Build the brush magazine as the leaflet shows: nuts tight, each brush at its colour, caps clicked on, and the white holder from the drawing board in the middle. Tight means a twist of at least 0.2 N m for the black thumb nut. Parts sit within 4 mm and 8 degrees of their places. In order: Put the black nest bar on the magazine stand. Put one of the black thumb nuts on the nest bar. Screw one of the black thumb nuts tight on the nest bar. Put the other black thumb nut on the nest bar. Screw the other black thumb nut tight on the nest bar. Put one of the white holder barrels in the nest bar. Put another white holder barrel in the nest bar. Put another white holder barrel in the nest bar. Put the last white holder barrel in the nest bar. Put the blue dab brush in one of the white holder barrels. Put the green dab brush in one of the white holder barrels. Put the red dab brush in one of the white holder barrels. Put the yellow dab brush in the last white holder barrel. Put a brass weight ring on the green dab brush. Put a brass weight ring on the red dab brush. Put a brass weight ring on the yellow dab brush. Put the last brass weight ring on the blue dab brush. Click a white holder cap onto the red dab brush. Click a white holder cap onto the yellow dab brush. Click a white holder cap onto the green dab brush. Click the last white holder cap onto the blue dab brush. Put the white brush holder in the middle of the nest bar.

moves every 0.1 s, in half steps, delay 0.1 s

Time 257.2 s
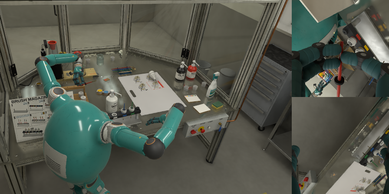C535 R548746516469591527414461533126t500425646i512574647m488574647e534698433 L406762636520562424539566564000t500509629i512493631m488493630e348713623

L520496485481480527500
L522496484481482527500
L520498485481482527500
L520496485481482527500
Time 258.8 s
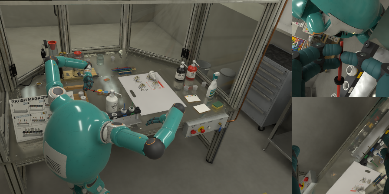C535 R548746516469591527414461533126t500425646i512574647m488574647e534698433 L425759621518531407441579514000t500509629i512493631m488493630e362714630

L520498485483492531500
L520498485483492531500
L520496483483492533500
L520496483481494533500
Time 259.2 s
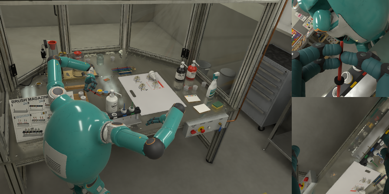C535 R549746516469591527414461533126t500425646i512574647m488574647e534698433 L429758618518523404425566502000t500509629i512493631m488493630e365713631

L520496485481494531500
L520498485483494533500
L520498485483496533500
L520496483483498533500
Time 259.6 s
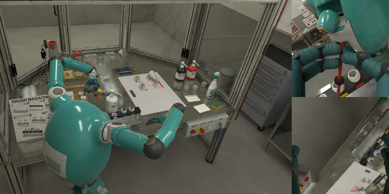C535 R549746516469591527414461533126t500425646i512574647m488574647e534698433 L434757615517515403411544491000t500509629i512493631m488493630e369713633

L520498483483498533500
L522498484483498533500
L520498485483498533500
L519496486484498530500
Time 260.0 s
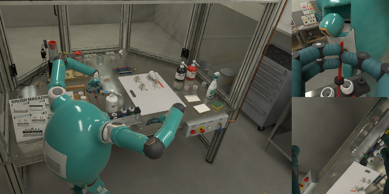C535 R549746516469591527414461533126t500425646i512574647m488574647e534698433 L439756611516505401402516485000t500509629i512493631m488493630e376714634

L515496487487500525500e524494503
L510498491491500518500e520496502
L507500496495500510500
hold
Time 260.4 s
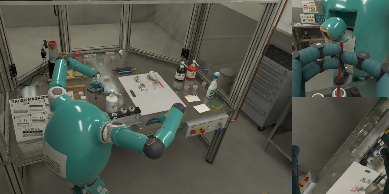C535 R549746516469591527414461533126t500425646i512574647m488574647e534698433 L441756609516501401401501484000t500509629i512493631m488493630e379713635

hold
hold
hold
L503502484498500501500
L504504467
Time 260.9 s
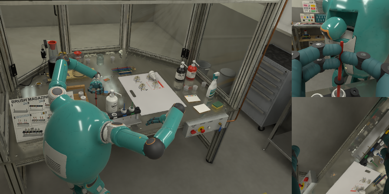C535 R549746516469591527414461533126t500425646i512574647m488574647e534698433 L441756608516500401401500484000t500509629i512493631m488493630e379713635

L506508452498500501500
L505512444498500501500
L504520455496500501500
L504528473
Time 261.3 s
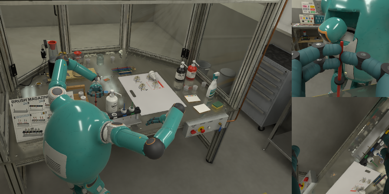C535 R548746516469591527414461533126t500425646i512574647m488574647e534698433 L442758598516498401401500484000t500509629i512493631m488493630e378714635

L503534489
L501536496
L500538500
L500542500
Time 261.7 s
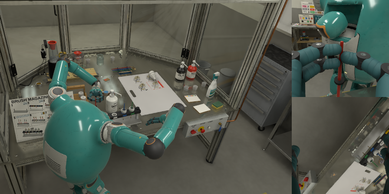C535 R548746516469591527414461533126t500425646i512574647m488574647e534698433 L443765595516497401401499484000t500509629i512493631m488493630e381718636

L500548500
L500554500
L501558502
L500558500
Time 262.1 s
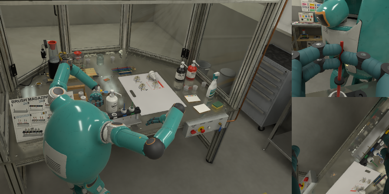C535 R549746516469591527414461533126t500425646i512574647m488574647e534698433 L443775595516497401401499484000t500509629i512493631m488493630e383723637

L500552500e522532503
L500544500e520526502
L502532499
L500520500
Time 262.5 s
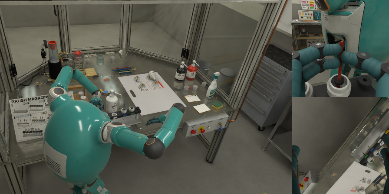C535 R549746516469591527414461533126t500425646i512574647m488574647e534698433 L443786595516497401401499484000t500509629i512493631m488493630e388731638

hold
hold
L500500500
hold
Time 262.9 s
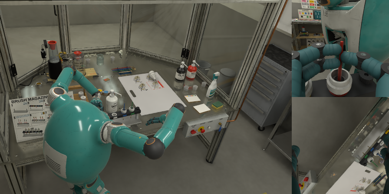C535 R549746516469591527414461533126t500425646i512574647m488574647e534698433 L443789595516497401401499484000t500509630i512493631m488493630e389733638

Lt500496498i500503498
Lt500499499i500501499m500501499
L500498500t500501500i500499500m500499500
Lt500502500i500498500m500498500
Lt500504500i500496500m500496500
Lt500507500i500492500m500493500
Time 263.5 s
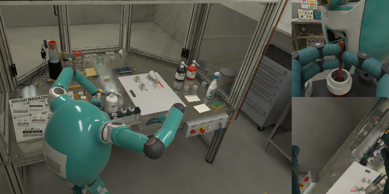C535 R548746516469591527414461533126t500425646i512574647m488574647e534698433 L443789595516497401401499484001t500510630i512492631m488492630e388733638

hold
hold
hold
Lm500499500
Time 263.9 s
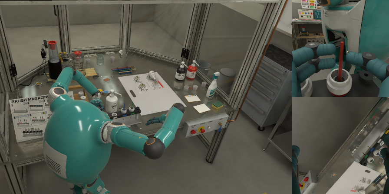C535 R548746516469591527414461533126t500425646i512574647m488574647e534698433 L443789595516497401401499484015t500517629i512485631m488485630e388733638

hold
L501500502
L499496515
L493494532
L483494552504496499500
L471494562511494501500
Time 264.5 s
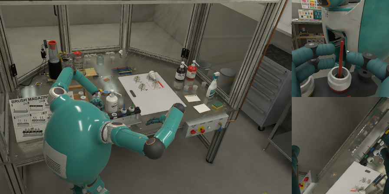C535 R549746516469591527414461533126t500425646i512574647m488574647e534698433 L442788600516498401401499484015t500517629i512485631m488485630e387732638

L454498561520490502500
L439502557526484502500e425470490
L431506553528480504500e410470482
L428508552528478504500e415468477
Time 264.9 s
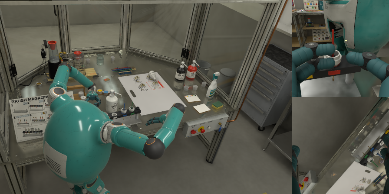C535 R549746516469591527414461533126t500425646i512574647m488574647e534698433 L433788612524511403403501476015t500517629i512485631m488485630e378728637

L428506552528476502500e422466472
L430506552528476502500
L430508552528476502500
L430510552527474500500e425488461
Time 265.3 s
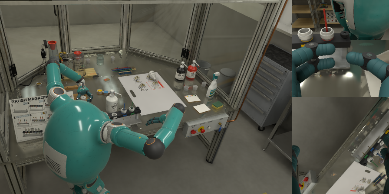C535 R549746516469591527414461533126t500425646i512574647m488574647e534698433 L416790625542533416410507458015t500517629i512485631m488485630e356720629

L428508552524472497500
L428508550524472497500
L430508552523472495500
L430508552521472493500
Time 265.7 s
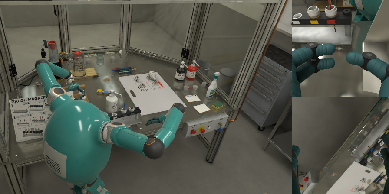C535 R548746516469591527414461533126t500425646i512574647m488574647e534698433 L400792637559546434420518442015t500517629i512485631m488485630e343718621

L428510550521470493500
L430510550518470492500
L430510543515472495500
L429512533511476503500
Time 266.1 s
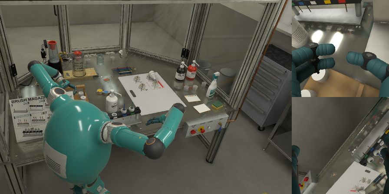C535 R548746516469591527414461533126t500425646i512574647m488574647e534698433 L387794647572551453434530431015t500517629i512485631m488485630e337718616

L427512521506478513500
L426514511501480523500
L425516501496482528500
L424516497495482531500
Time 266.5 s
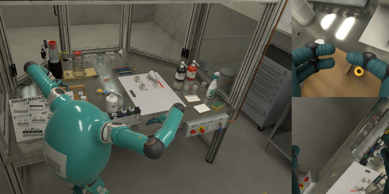C535 R548746516469591527414461533126t500425646i512574647m488574647e534698433 L369797653573561470445527421015t500517629i512485631m488485630e331717610

L424516497496480533500
L425514496496480533500
L425514495495478531500
L423516495497478530500
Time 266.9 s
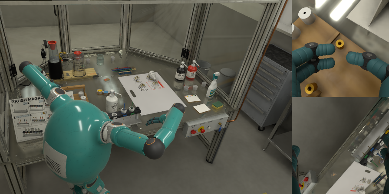C535 R548746516469591527414461533126t500425646i512574647m488574647e534698433 L352801652561576477453512413015t500517629i512485631m488485630e327714604

L424516497499478530500
L425516496501476529500
L425516495501476529500
L425516495503476528500
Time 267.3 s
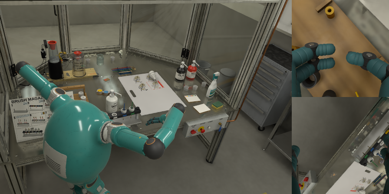C535 R548746516469591527414461533126t500425646i512574647m488574647e534698433 L337804652548587485466503406015t500517629i512485631m488485630e324712600

L425518496503474528500e487496473
L425518496505472528500e488496476
L425516496506472525500e493492483
L425516495506474525500e496490487
